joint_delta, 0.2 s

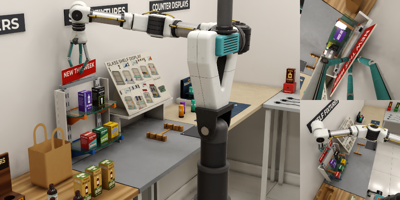R joints 93 7 -81 50 78 -96 38, 773 -79 406, 13 -7 -99, 99 7 13, 0, tips 0 -8 199, 4 3 199, -4 3 198. Torso joints 493. Base. Camera -739 1393 837, 57 -77 -27, -80 -59 -1

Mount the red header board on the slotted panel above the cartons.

R497498500497498503499515t500517494i482488491m519488491
